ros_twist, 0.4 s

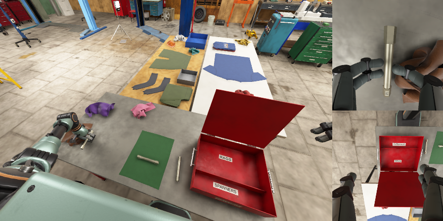R 371 -382 1393, 0 0 -100, 0 100 0, 126, tips 0 -75 146, 12 74 147, -12 74 147. L 387 639 885, 0 0 -100, -11 99 0, 15, tips 0 17 130, 12 -15 131, -12 -15 131. Base. Head 14 49. Camera 128 20 1655, 64 16 -75, 25 -97 0

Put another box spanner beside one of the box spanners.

right_twist: {linear: {x: 0.000, y: 0.000, z: 0.000}, angular: {x: 0.00, y: 0.00, z: 0.00}}
right_gripper: {position: 0.126}
right_thumb: {thumb_x: 0.000, thumb_y: 0.000, thumb_z: 0.000}
right_index: {index_x: 0.000, index_y: 0.000, index_z: 0.000}
right_middle: {middle_x: 0.000, middle_y: 0.000, middle_z: 0.000}
left_twist: {linear: {x: 0.000, y: -0.010, z: 0.006}, angular: {x: 0.00, y: 0.00, z: 0.02}}
left_gripper: {position: 0.000}
left_thumb: {thumb_x: 0.000, thumb_y: 0.000, thumb_z: 0.000}
left_index: {index_x: 0.000, index_y: 0.000, index_z: 0.000}
left_middle: {middle_x: 0.000, middle_y: 0.000, middle_z: 0.000}
cmd_vel: {linear: {x: 0.000, y: 0.000}, angular: {z: 0.000}}
head: {pan: 0.00, tilt: 0.00}
